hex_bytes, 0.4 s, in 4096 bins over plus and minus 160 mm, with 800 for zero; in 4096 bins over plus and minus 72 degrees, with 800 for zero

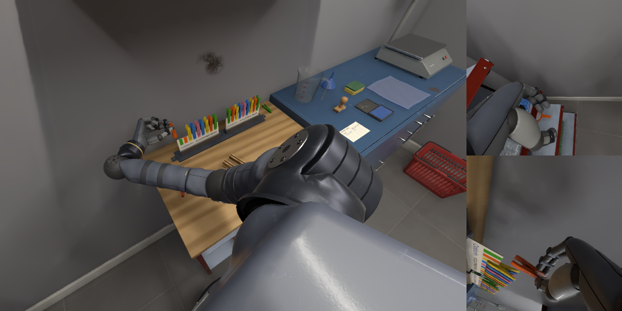R -233 489 519, 82 7 56, -56 -4 83, 8, tips 15 33 124, 24 56 125, 7 55 125, -10 43 56, -22 42 51. L -610 453 -108, 0 100 0, 93 0 -35, 36, tips 15 -21 124, 24 -72 125, 6 -73 125, -10 -40 66, -21 -39 60. Base. Head -58 52. Camera 664, 0 79 62, 100 0 0

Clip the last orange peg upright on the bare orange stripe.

80F7F18788087FE792FFF7F17CF82A80880F81180180A8128008008008008008008008008008008008009F5800800800800800800800800800800800800800800800800800800800800
